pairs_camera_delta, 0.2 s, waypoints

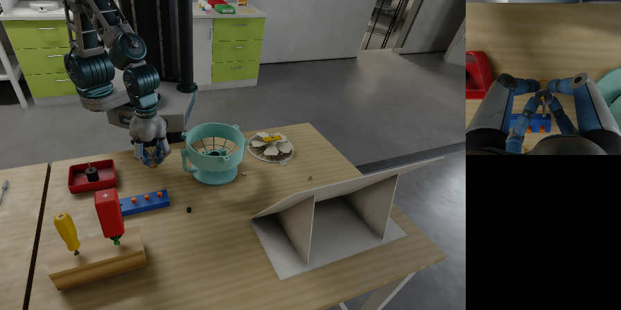R -257 7 897, -7 78 63, 91 31 -27, 26, tips 0 -22 156, 23 0 155, 0 23 157, -23 0 156. Base. Camera 654, 8 -78 -62

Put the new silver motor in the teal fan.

position x=+9 y=-40 z=-32 rotation rx=+0.1 ry=+0.0 rz=+0.1 grip=-15 thumb thumb_x=+0 thumb_y=+12 thumb_z=-5 index index_x=-15 index_y=+0 index_z=-7 middle middle_x=+0 middle_y=-20 middle_z=-11 ring ring_x=+18 ring_y=+0 ring_z=-9 | base forward=+0 left=+0 turn_left=+0.0
